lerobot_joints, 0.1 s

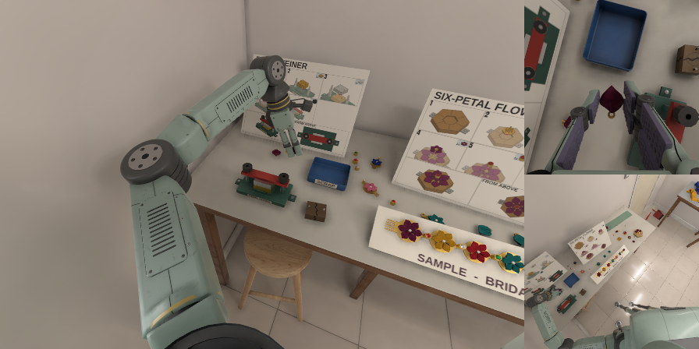R joints -9 91 79 72 75 89 56, 734 -354 109, -18 -31 -93, -86 51 0, 32. Torso joints 615. Base. Camera 231 -32 568, 66 -28 -70, -39 -92 0
{"j1.pos": -8.9, "j2.pos": 91.4, "j3.pos": 78.5, "j4.pos": 72.1, "j5.pos": 74.7, "j6.pos": 89.4, "j7.pos": 55.8, "grip.pos": 27, "t1.pos": 615.2, "forward.pos": 0.0, "left.pos": 0.0, "turn_left.pos": 0.0}

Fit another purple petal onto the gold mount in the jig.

{"j1.pos": -14.2, "j2.pos": 93.6, "j3.pos": 75.8, "j4.pos": 81.3, "j5.pos": 71.9, "j6.pos": 91.2, "j7.pos": 50.0, "grip.pos": 25, "t1.pos": 615.0, "forward.pos": -0.1, "left.pos": -0.2, "turn_left.pos": 0.0}
